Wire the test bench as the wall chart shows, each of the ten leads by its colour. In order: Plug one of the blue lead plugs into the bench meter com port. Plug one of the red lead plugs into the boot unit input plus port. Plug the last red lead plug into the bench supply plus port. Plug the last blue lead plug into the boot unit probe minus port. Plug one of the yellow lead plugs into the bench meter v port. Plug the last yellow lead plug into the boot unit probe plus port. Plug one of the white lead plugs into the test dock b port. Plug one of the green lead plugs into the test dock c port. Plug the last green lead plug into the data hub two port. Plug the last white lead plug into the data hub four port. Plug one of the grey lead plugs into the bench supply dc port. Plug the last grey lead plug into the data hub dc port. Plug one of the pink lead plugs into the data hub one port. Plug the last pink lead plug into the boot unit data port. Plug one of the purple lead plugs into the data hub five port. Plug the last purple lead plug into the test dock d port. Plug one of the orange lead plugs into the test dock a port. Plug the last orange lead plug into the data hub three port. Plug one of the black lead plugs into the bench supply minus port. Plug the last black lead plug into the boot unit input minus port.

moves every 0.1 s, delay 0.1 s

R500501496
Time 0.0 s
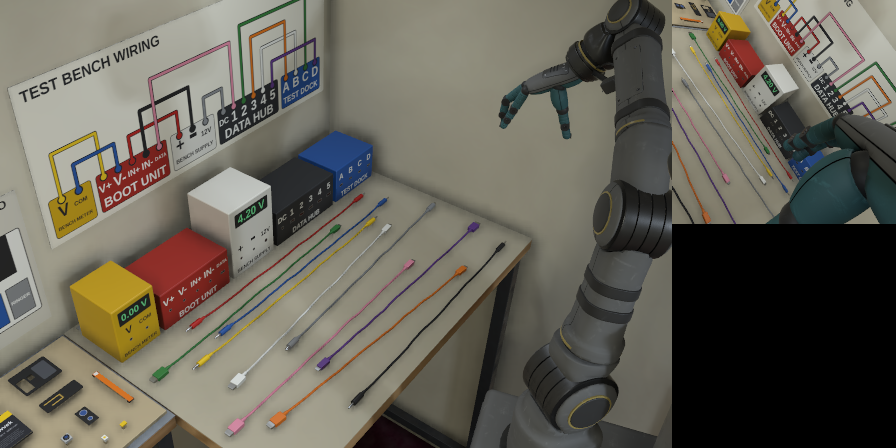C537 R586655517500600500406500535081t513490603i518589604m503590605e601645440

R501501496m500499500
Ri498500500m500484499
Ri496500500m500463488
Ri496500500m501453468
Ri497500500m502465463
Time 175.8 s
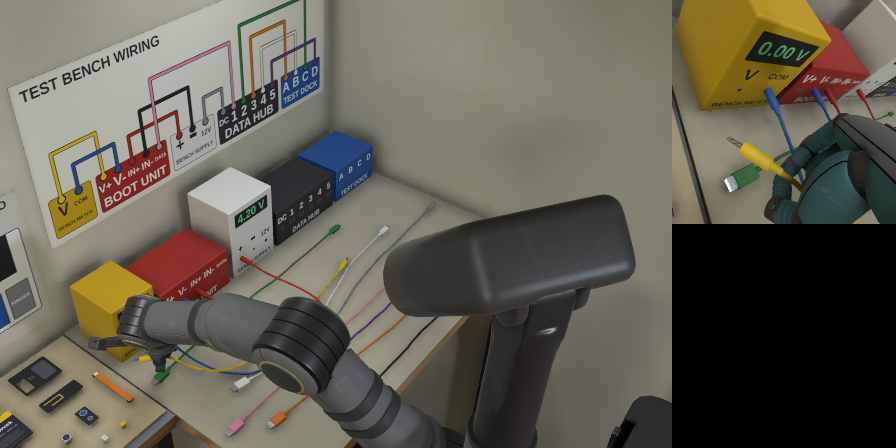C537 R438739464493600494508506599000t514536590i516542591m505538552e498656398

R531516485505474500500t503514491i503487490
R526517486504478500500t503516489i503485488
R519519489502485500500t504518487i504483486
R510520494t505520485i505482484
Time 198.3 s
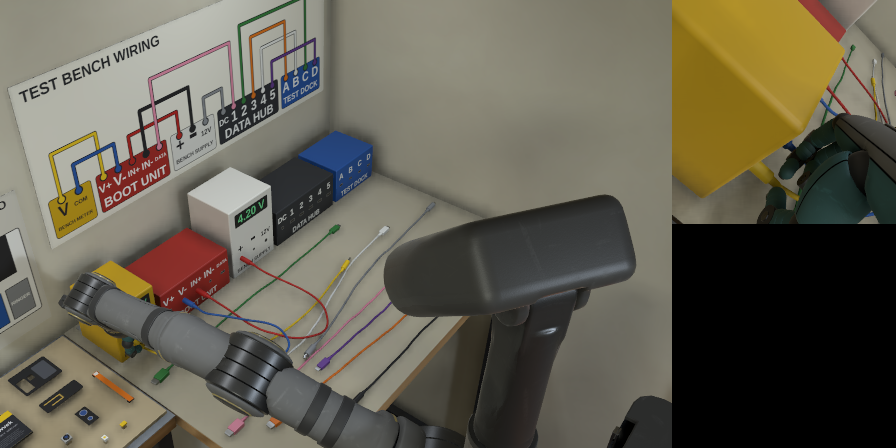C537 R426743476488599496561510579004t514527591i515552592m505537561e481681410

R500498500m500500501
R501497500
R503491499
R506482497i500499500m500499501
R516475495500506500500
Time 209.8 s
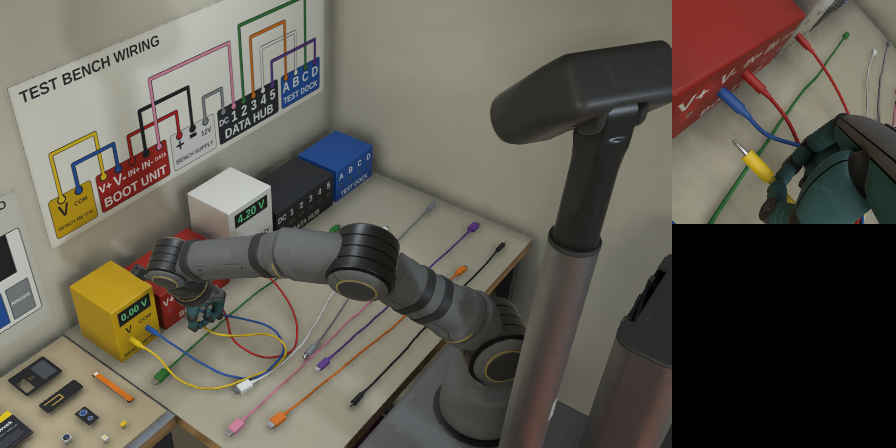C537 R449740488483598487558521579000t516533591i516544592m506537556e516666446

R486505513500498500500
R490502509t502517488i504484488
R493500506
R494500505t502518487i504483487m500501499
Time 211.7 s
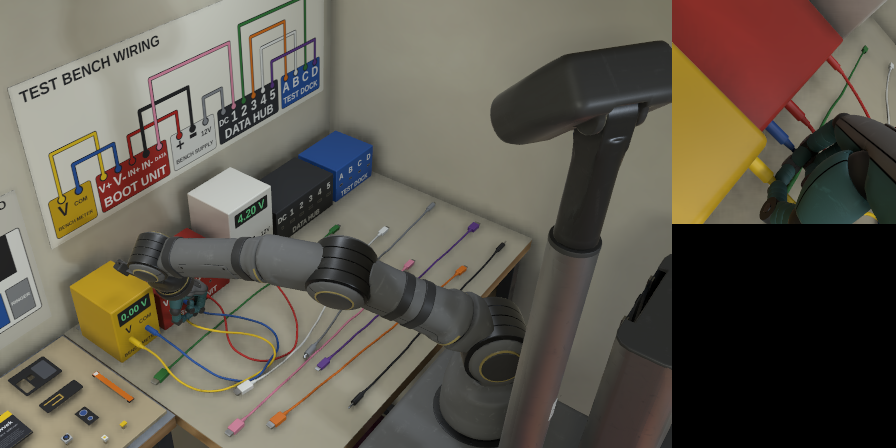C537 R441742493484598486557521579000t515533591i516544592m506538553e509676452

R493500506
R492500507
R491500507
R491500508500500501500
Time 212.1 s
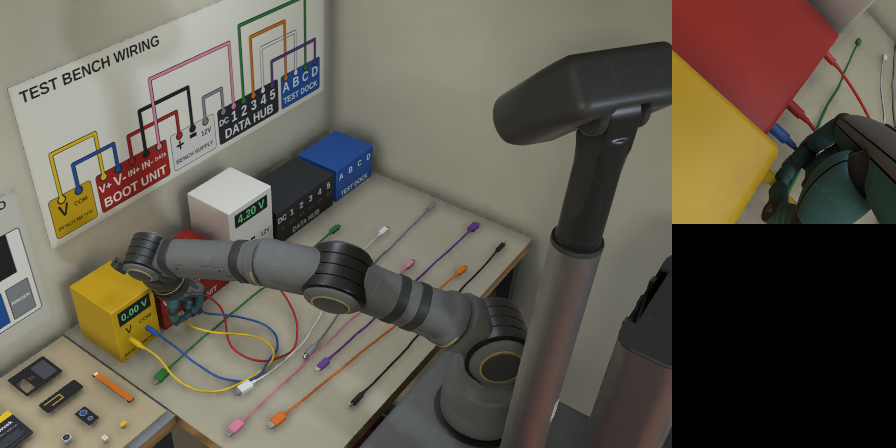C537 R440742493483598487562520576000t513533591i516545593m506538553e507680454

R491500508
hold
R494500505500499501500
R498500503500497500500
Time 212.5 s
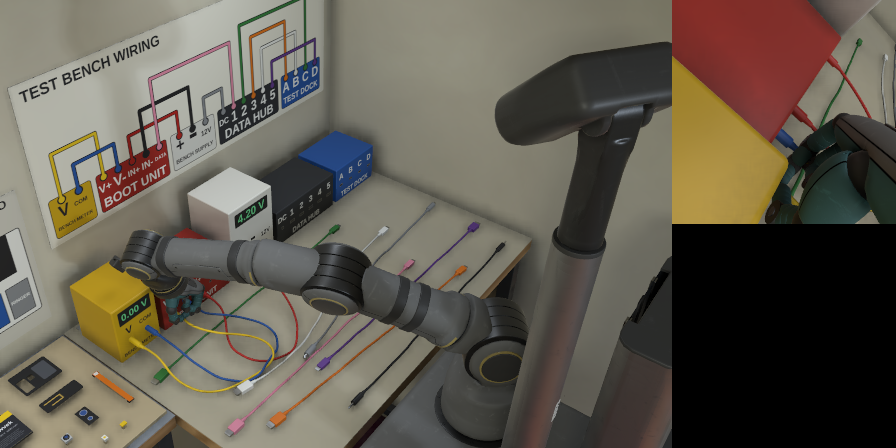C537 R439742494483598487562521576000t512534591i516545593m506538552e506681454

R502499501500495500500
R505499500500493500500
R505500500500494500500
hold
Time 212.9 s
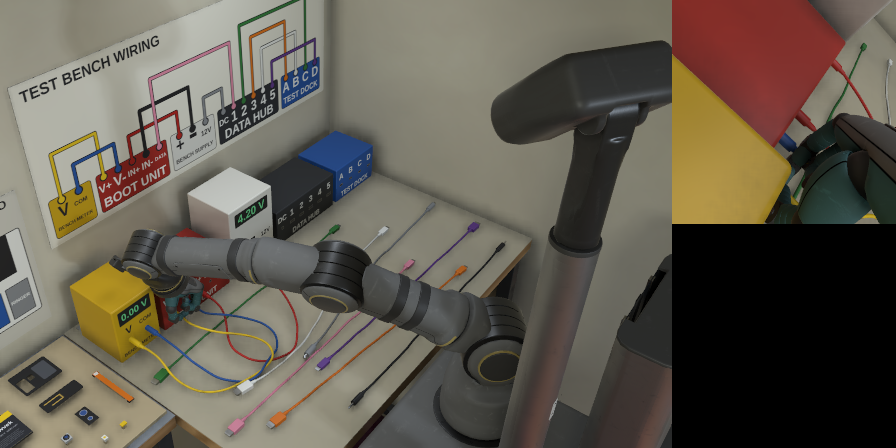C537 R439742495483598487559521578000t513534591i516545593m506538552e507679454

hold
hold
hold
hold
Rt504518486i504483485m500500502
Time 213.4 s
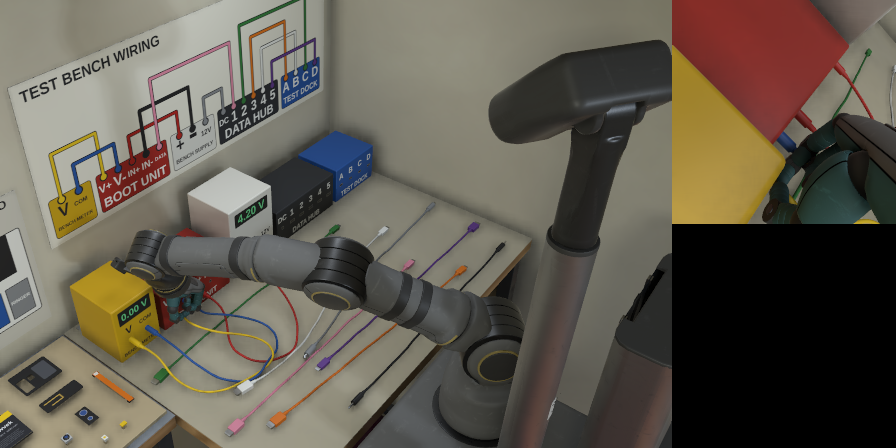C537 R440743495483598486556521580000t514533591i516544593m506538553e508677453

Rt502506495i501495495m500499505
Rt501496499i499505499m499499509
Rt501494499i499507499
Rt500494500i499507500
R501499501t500496500m500500502
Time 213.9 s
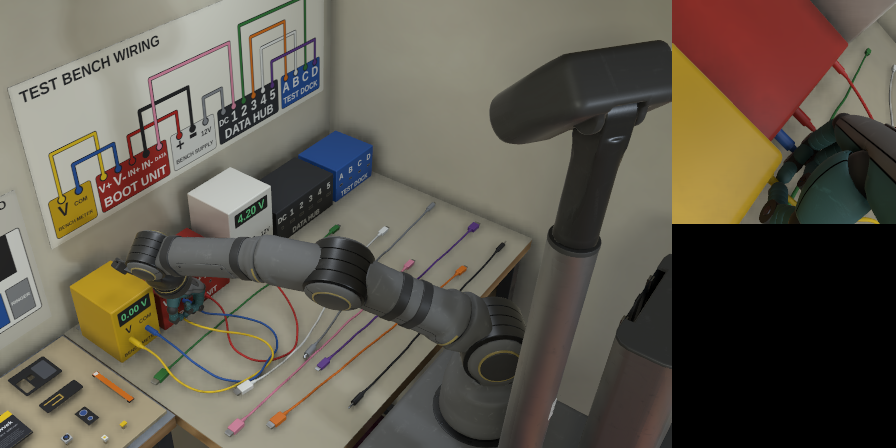C537 R440743494483598486556521580001t515529590i515549591m505536561e508677453

Rt500499500i500502500
hold
R502498501i500501501
R503495500
R506486499i499502501
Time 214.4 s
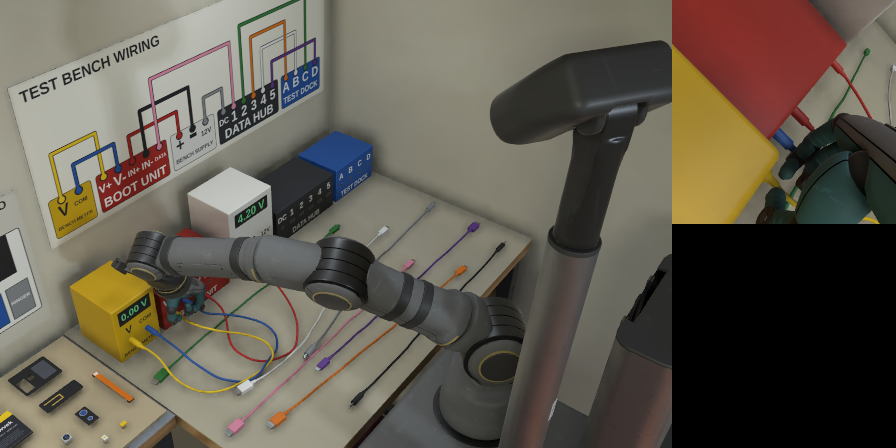C537 R440742494483598486557521580004t515527590i515551591m505536562e509677452

R512477499500502500500
R528472505500507499500i499500500
R546474513501514499500i500499500
R563478523501521498500
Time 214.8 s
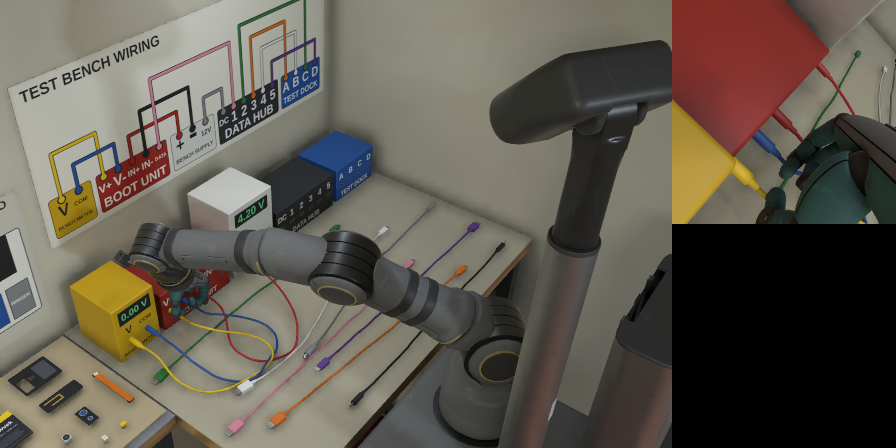C537 R445736495483598487559520578004t515527590i515552592m505536562e513670451

R574482531502525498500
R579485536502528497500
R580488540502529497500
R579492544501531496500
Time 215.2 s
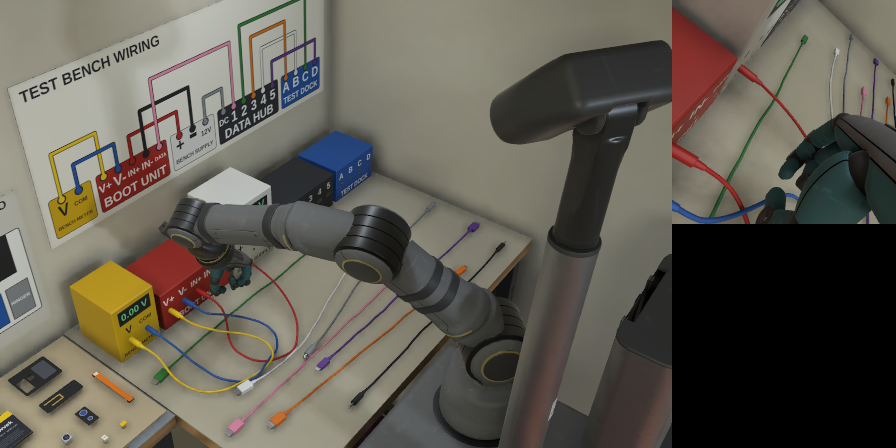C537 R463731502482598493575518564004t515527590i515551592m505536562e520661451

R578495548501531496500
R576498551501532496500
R573500554501532496500
R570504556501533496500
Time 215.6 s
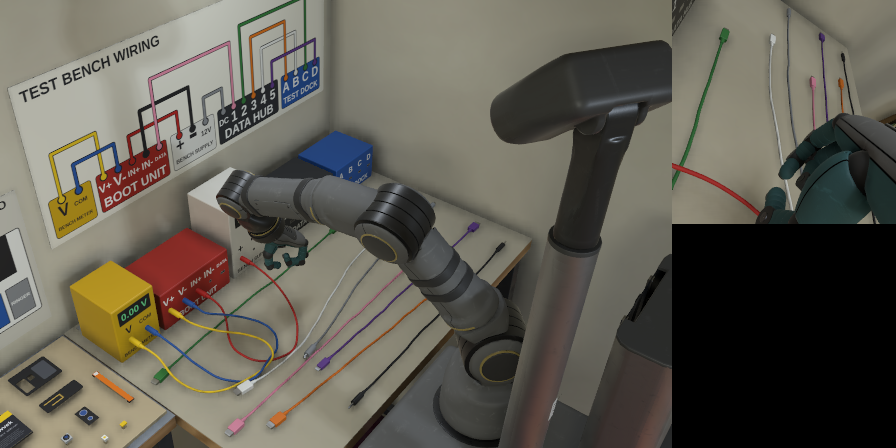C537 R486729516484599499592515537004t515527590i515551592m505536562e527656455

R568507560501533495500
R564510563500533496500
R561513566500533496500
R557517568500532496500
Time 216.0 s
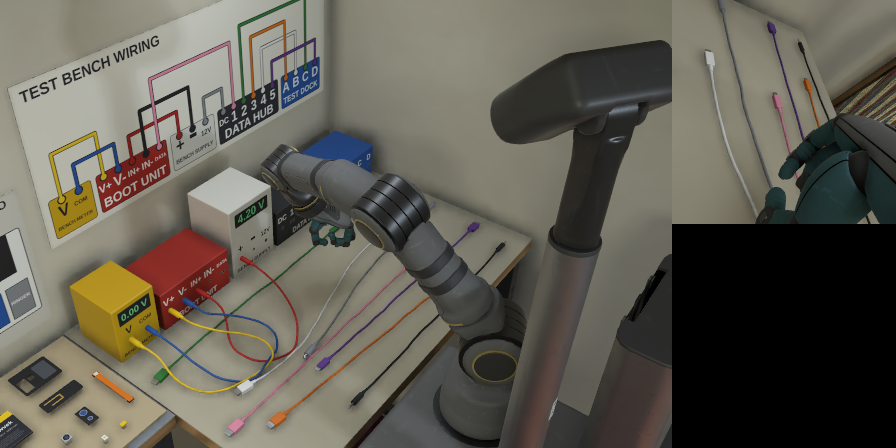C537 R510731537490599505599510499004t515527590i515551592m505536562e524661468

R553520569500531496500
R545520563500528497500
R536518553499523498500
R524513535499515499500
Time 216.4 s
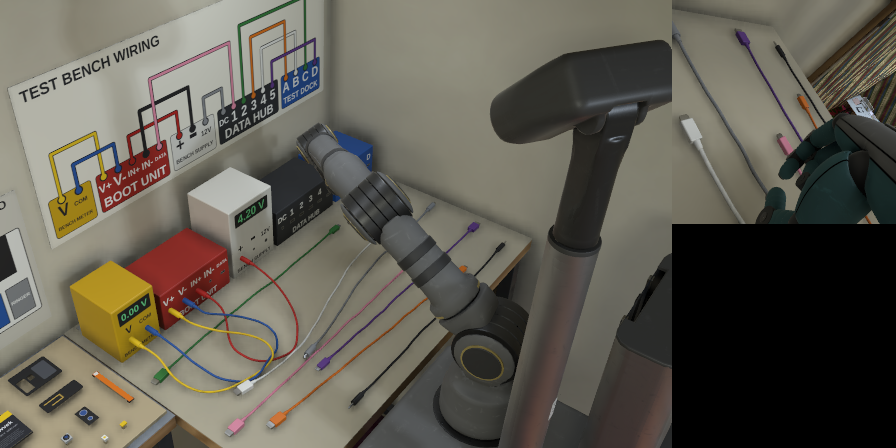C537 R525737557496600507594506467004t515527590i515551592m505536562e523675489

R513507519500508499500
hold
hold
hold
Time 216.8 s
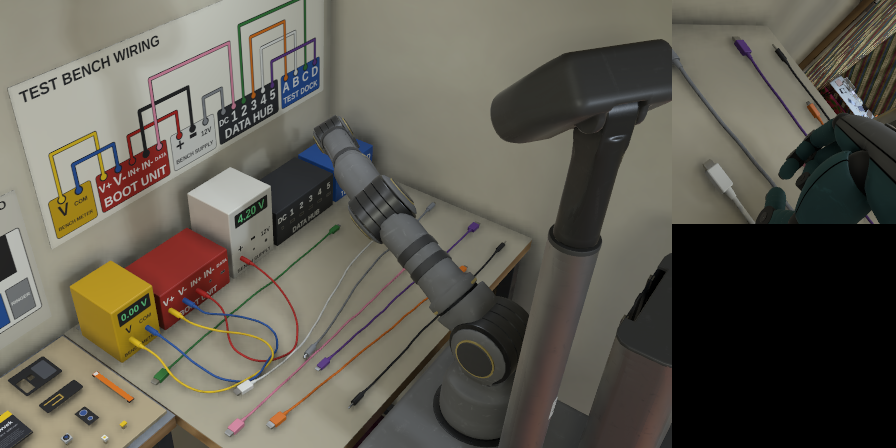C537 R530739564498600507590505458004t515527590i515551592m505536562e525680495

hold
R500506503501501501500t500499500i500501499
R501514506501503502500
R501523509502505504500i500501500
R501529510502506504500
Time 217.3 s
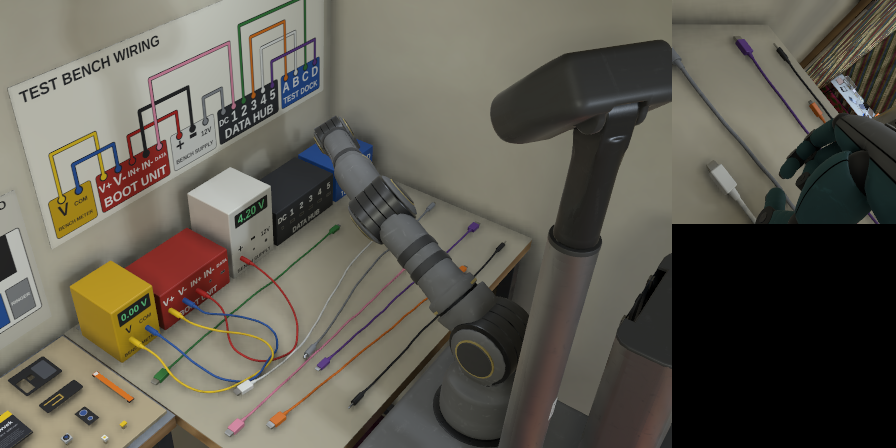C537 R530740565497600508590506457005t515527590i515552591m505536562e525681495

R501529508
R501526505501503502500
R501519502
R500514501
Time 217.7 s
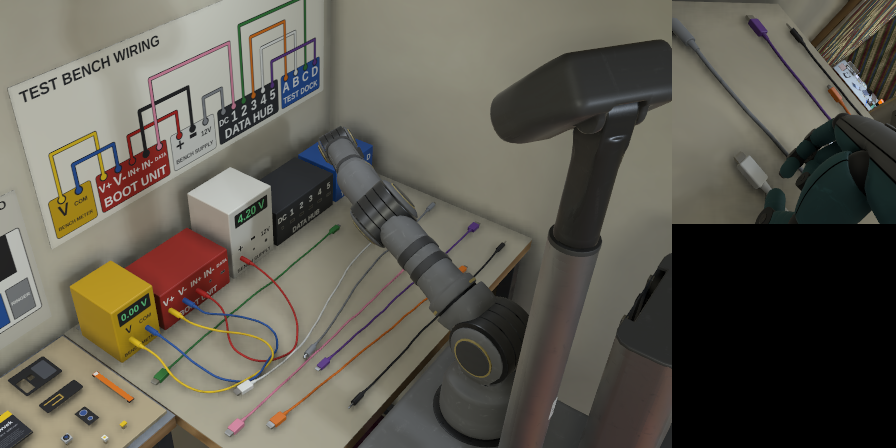C537 R530750568494599509587510452005t515526590i515553592m505536562e526686499

R500508500
hold
hold
hold
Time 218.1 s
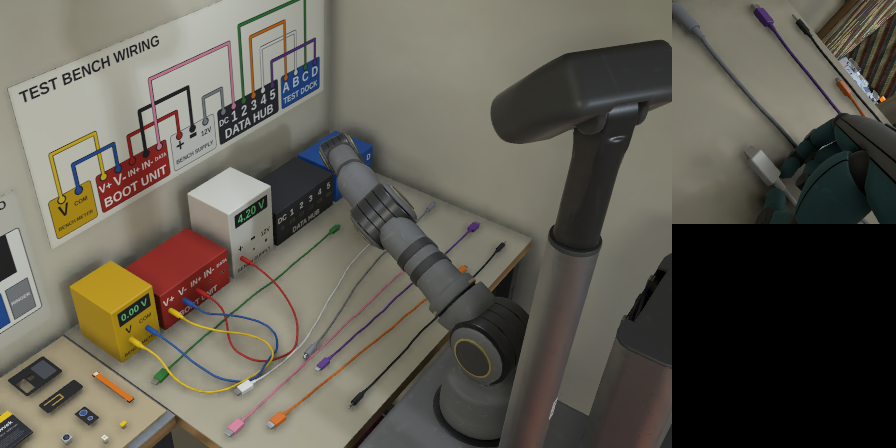C537 R530752568494599510587510452005t515526590i515552591m505536562e526687499

Rt500503500i500498501
Rt500505500i500496501
R499502501
Rt500503500i500496500
Rt500503500i501496500
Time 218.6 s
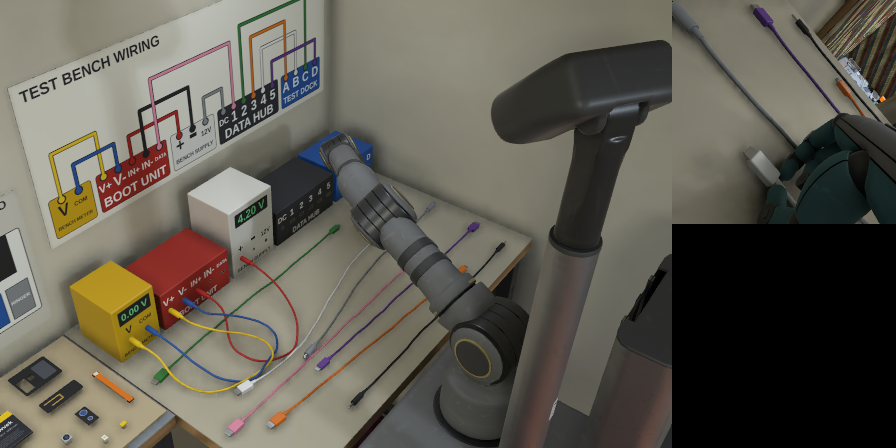C537 R530752568494599510587510452000t515531590i515549591m505536562e526687499

Ri501496501
R499502500t500499500i500500501
Rt501508495i501493496m500500499
Rt503517488i503485489m500500497
